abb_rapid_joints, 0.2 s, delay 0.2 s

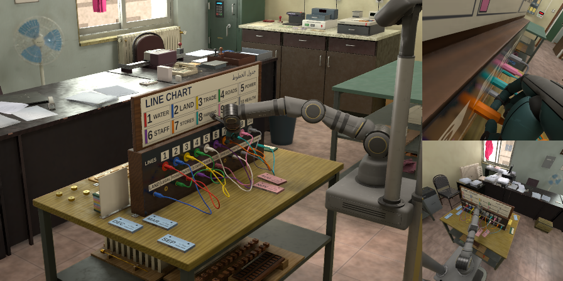R joints -16 62 20 39 119 -84 -47, 655 116 157, 39 0 -92, -1 -100 0, 6, tips 10 27 89, 15 52 92, 5 38 52. Torso joints 553. Base. Camera -645 1977 942, 57 -76 -32, -80 -60 -1
MoveAbsJ [-16.1,62.5,20.3,39.2,118.9,-84.2,-46.9], vmax, fine, tool0;
g_MoveTo 5.5;
Set_thumb [10.4,27.1,88.9];
Set_index [14.8,52.3,92.1];
Set_middle [5.4,38.1,52.5];
Set_torso [552.6];
Set_base [0.0,0.0,0.0];

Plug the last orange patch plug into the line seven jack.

MoveAbsJ [-13.2,45.7,21.5,63.7,119.3,-80.9,-37.0], vmax, fine, tool0;
g_MoveTo 28.7;
Set_thumb [11.9,10.7,91.1];
Set_index [12.7,68.4,91.3];
Set_middle [5.4,37.1,57.5];
Set_base [-0.4,-0.1,0.0];
